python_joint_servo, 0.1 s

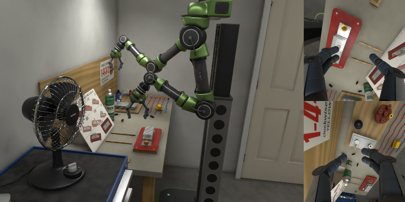R joints 27 42 85 30 -97 143, 664 -451 350, 0 1 -100, -92 -38 0, 34, tips 0 -26 145, 12 25 147, -12 25 146. L joints -14 -21 139 -20 -82 -152, 364 185 190, 0 -1 -100, 95 30 0, 74, tips 0 46 145, 12 -45 147, -12 -45 146. Torso joints 750. Base. Camera 139 1495 700, 10 -95 -30, -99 -12 4
right.servo_j([0.465, 0.739, 1.475, 0.524, -1.698, 2.493])
right.gripper.move(0.034)
right.move_thumb(0.000, -0.026, 0.145)
right.move_index(0.012, 0.025, 0.147)
right.move_middle(-0.012, 0.025, 0.146)
left.servo_j([-0.252, -0.373, 2.425, -0.344, -1.434, -2.646])
left.gripper.move(0.074)
left.move_thumb(0.000, 0.046, 0.145)
left.move_index(0.012, -0.045, 0.147)
left.move_middle(-0.012, -0.045, 0.146)
torso.move(0.750)
base.move(0.000, 0.000, 0.000)

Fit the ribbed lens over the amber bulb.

right.servo_j([0.466, 0.738, 1.478, 0.524, -1.700, 2.494])
right.gripper.move(0.035)
right.move_thumb(0.000, -0.027, 0.145)
left.servo_j([-0.247, -0.369, 2.429, -0.346, -1.442, -2.647])
left.move_index(0.012, -0.045, 0.146)
